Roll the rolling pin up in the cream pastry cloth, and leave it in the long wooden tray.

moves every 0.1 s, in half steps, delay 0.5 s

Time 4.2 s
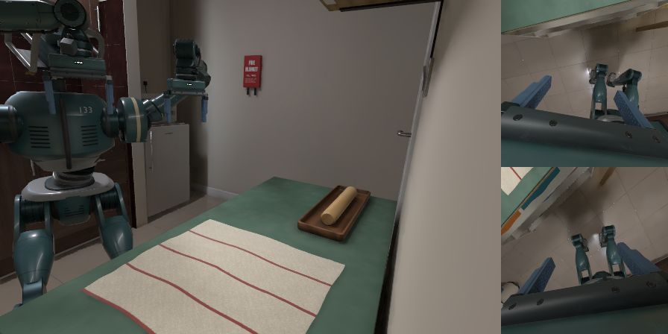C514 R397513420500600500418500442110e327471397 L448520475500600500418500443110e444482548

hold
B504500503
B514500509
B527500518
B540500527
B550500534
B558500539
B562500542
B563501542
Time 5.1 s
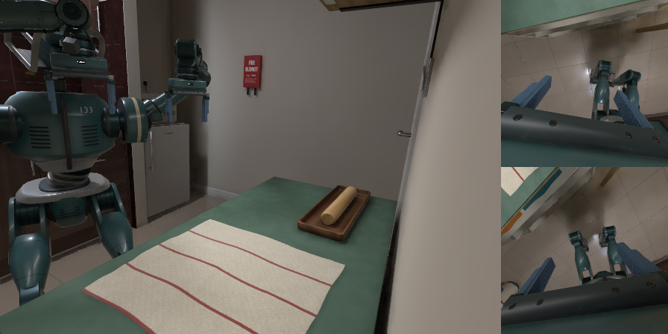C514 R402513417501600499420500440110e332471392 L451520473500600500419500441110e446482546

B561501541
B556501537
B547500532
B536500525
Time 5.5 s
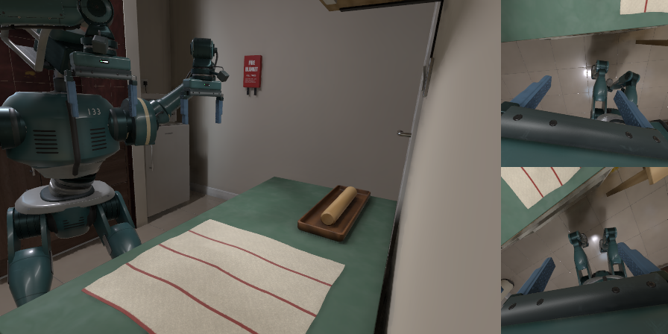C514 R424513405500600500427500432110e357471373 L466520466500600500426500432110e453482539

B523500517
B510500507
hold
hold
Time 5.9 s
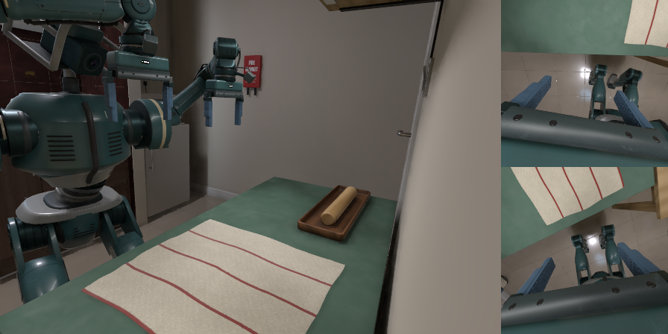C514 R445513396500600500434500425110e379471360 L481520462500600500434500425110e459482533

hold
hold
hold
hold
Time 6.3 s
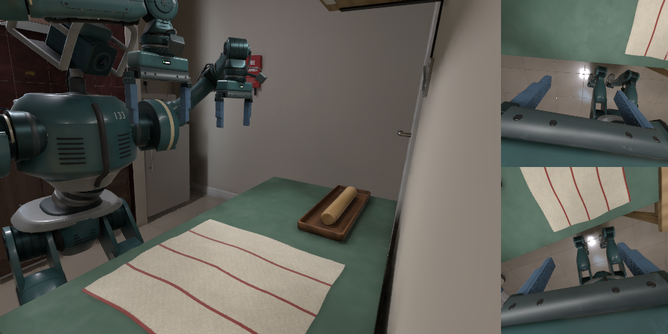C514 R453513394500600500437500422110e392471353 L487520461500600500437500423110e463482530

E497506
E487524
E477542
E473548
E480536
hold
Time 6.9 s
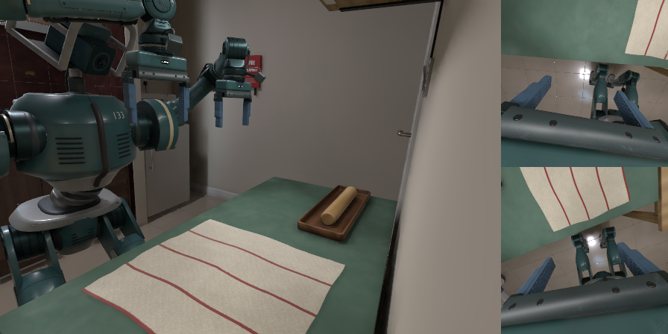C514 R453513394500600500437500422110e392471353 L487520461500600500437500423110e463482530

hold
hold
hold
hold
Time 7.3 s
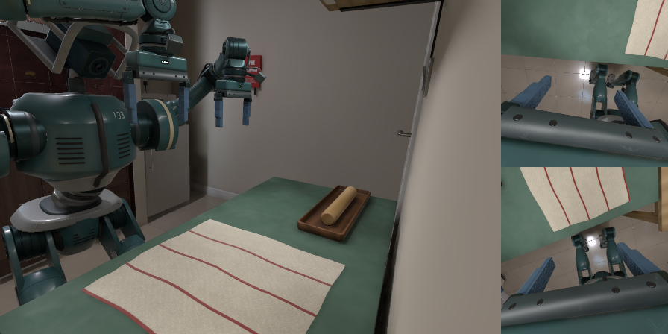C514 R453513394500600500437500422110e392471353 L487520461500600500437500423110e463482530

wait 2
L505500502498500501500
L516496507495502498500
L529494512490502497500e500520517
L542494520484504498500e501530523
L558496527481506495500e503544529
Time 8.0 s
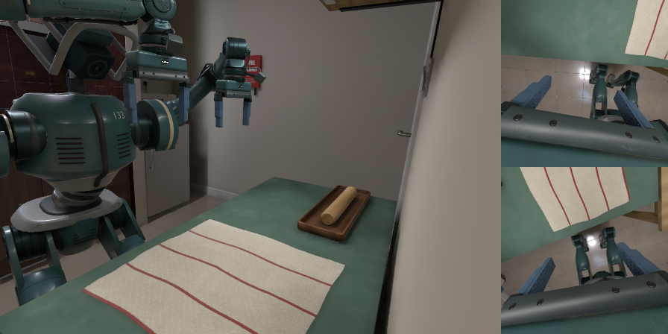C514 R453513394500600500437500422110e392471353 L487520461500600500437500423110e463482530

L570500535478508494500e508556531
L581506541476510492500e512566530
L589516545476512492500e517574526
L593532545475514491500e524586518
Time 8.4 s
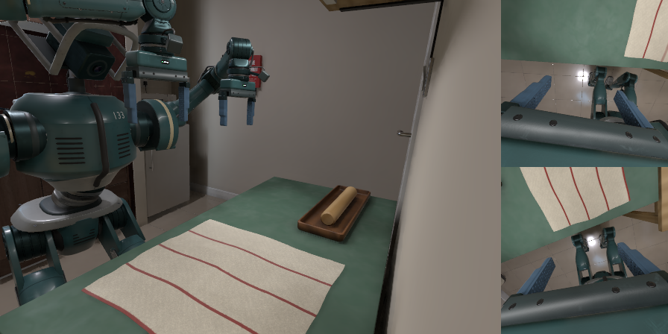C514 R453513394500600500437500422110e392471353 L493519463501600492435495424110e463486534

L598548541479518489500
L598562530481524490500
L596578516486528491500e546588480
L593588496491532488500e554592464
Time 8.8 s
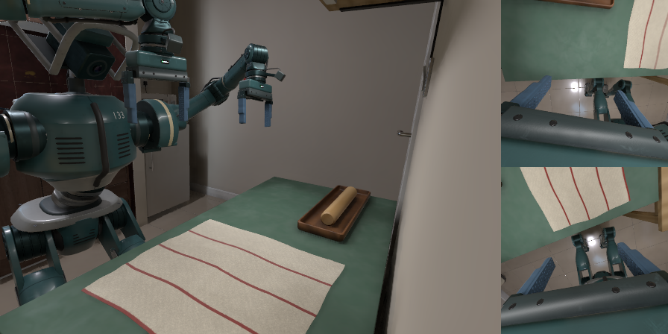C514 R453513394501600500437500422110e392471353 L509520472505596474429485431110e466500540

L589594474497538486500e560586446
L580594451500542485500e560564433
L570584432506546483500e560546423
L561574420512550482500e559532410
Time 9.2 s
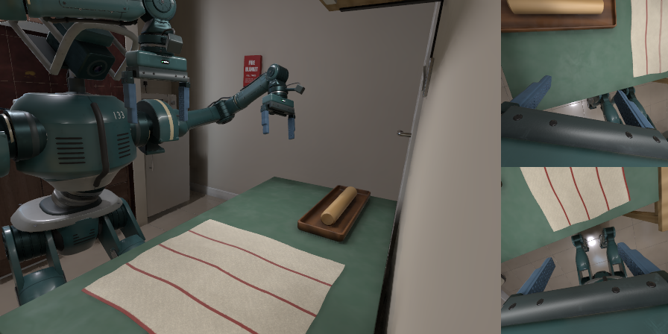C514 R453513394501600500437500422110e392471353 L530533479505591458418480446110e474520539

L554558412516552481500e555514405
L547540411519552477500e550500403
L541522413521552477500e539486407
L535508420523550476500e532476412
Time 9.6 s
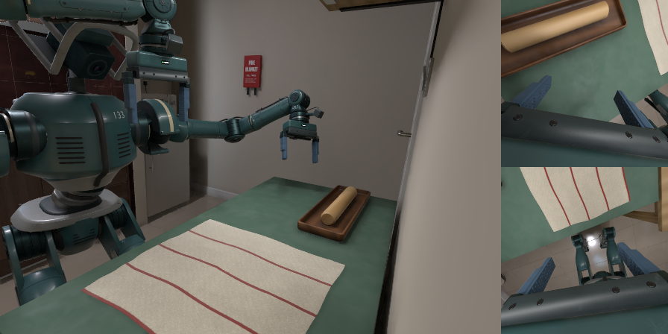C514 R453513394500600500437500422110e392471353 L547552470501590457404488474110e487535525

L530494430525544475500e525476417
L526484440524538478500e516474427
L520478453522532480500e513468439
L518478465519526484500e507468452
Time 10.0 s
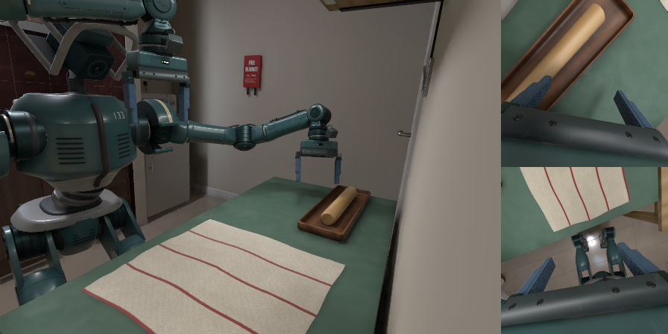C514 R453513394500600500437500422110e392471353 L557562451499595469401503512110e497535505

L513480473515520488500
L508484482510514492500
L503492492506506493500
L501498497501502497500
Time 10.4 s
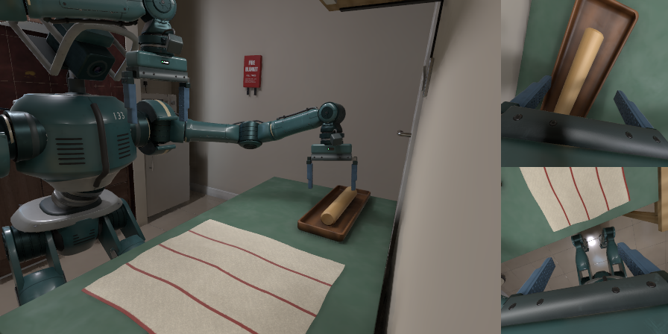C514 R453513394500600500437500422110e392471353 L563560438508599485410513542110e501529489

hold
hold
hold
L506504509500500500460
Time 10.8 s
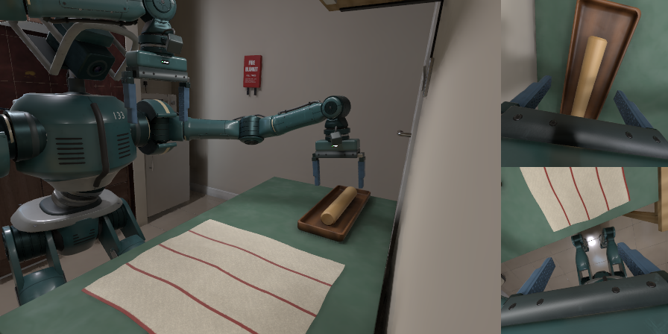C514 R453513394500600500437500422110e392471353 L565556434513599492417516553110e502526483

L510510520500500500460
L515516533501498502460
L520520539501498502462
L524524544503500501500
L523528542
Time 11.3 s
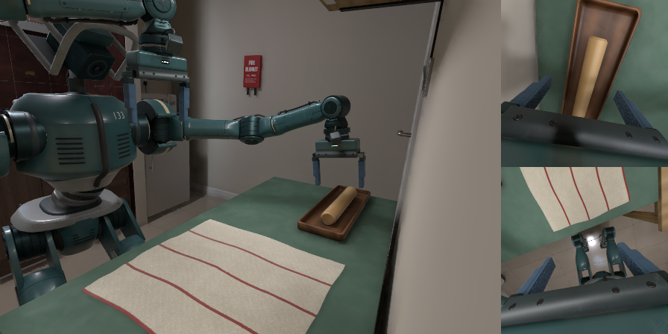C514 R453513394500600500437500422110e392471353 L565557434513599491417516553110e502526483

L519540531
L514550518
L510554505
L507552497
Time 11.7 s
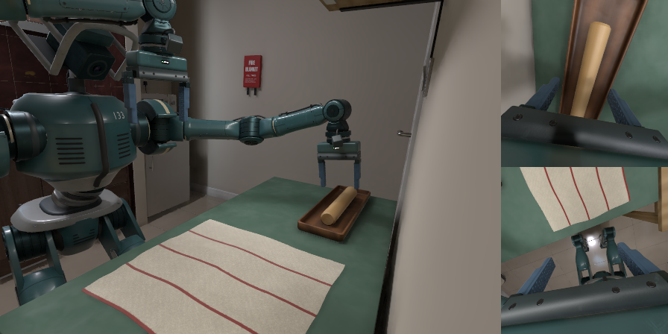C514 R453513394500600500437500422110e392471353 L569560441512599492416515553075e502527485

L505540496
L504524499
L502510499
hold
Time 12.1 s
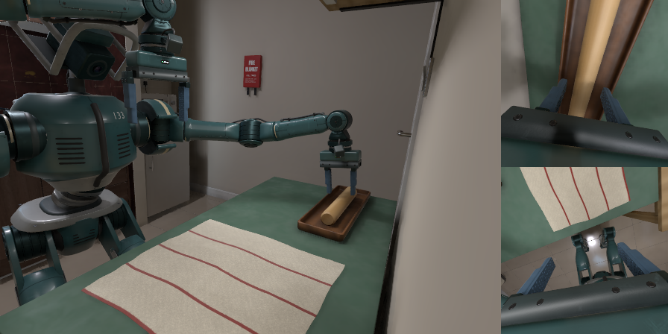C514 R453513394500600500437500422110e392471353 L572569447512599493416514553060e502531487

hold
L500500500500500500460
L500500500500500500460
L500500500500500500460
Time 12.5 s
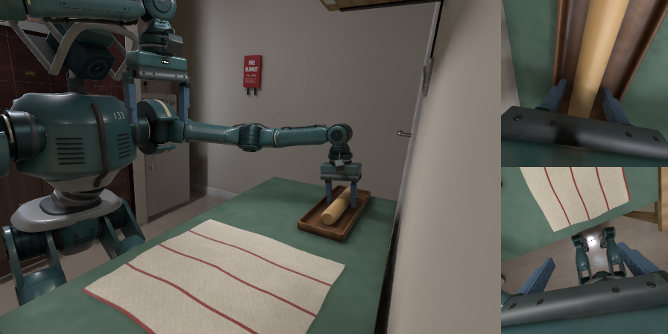C514 R453513394500600500437500422110e392471353 L573577446512599493416514553060e501533486

L500500500500500500460
L500500500500500500460
hold
hold
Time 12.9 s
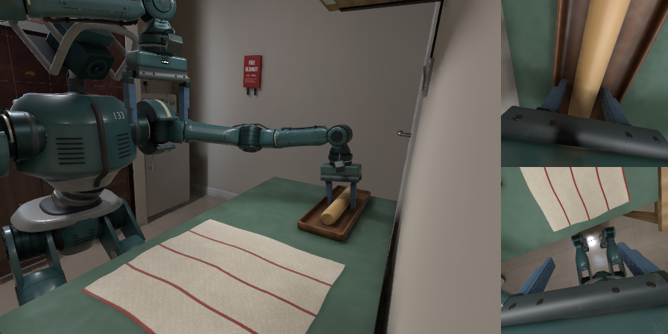C514 R453513394500600500437500422110e392471353 L573577446512599493416514553048e501533486

hold
R498508494500506500460 L500486500
R496516484500514500460 L497470499
R492526473500522500460 L489452489
R489536466500530500460 L477446479501500502500
R487542462500534500460 L453460458
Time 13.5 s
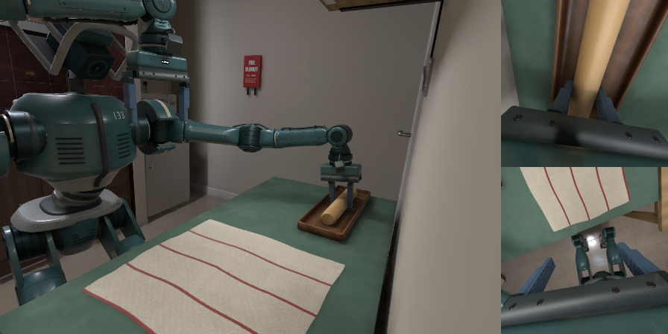C514 R453513394500600500437500422110e392471353 L573577446512599493416514553039e501533486

R488544459500536500467 L431482439501500504500e500500511
R488542459500536500500 L419496431
R488542459500536500500 L416498428502500506500
R488544459500536500500e475504480 L415500426
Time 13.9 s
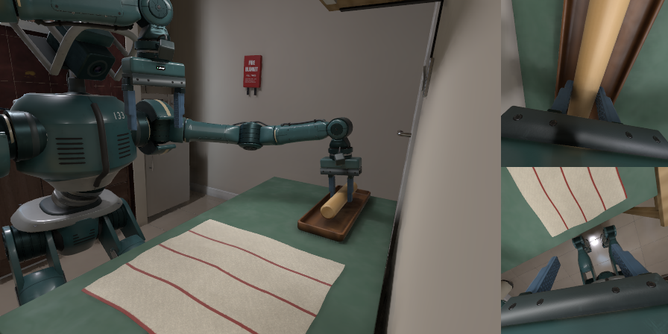C514 R452519389500600500426500433081e389472349 L571569444512599493416514553039e502530486

R488544459500536500500 L414500424501500504500
R486542460500536500500 L414500424502500506500
R486542460500536500500 L415498426
R488544459500536500500 L415498426501500504500e500502457
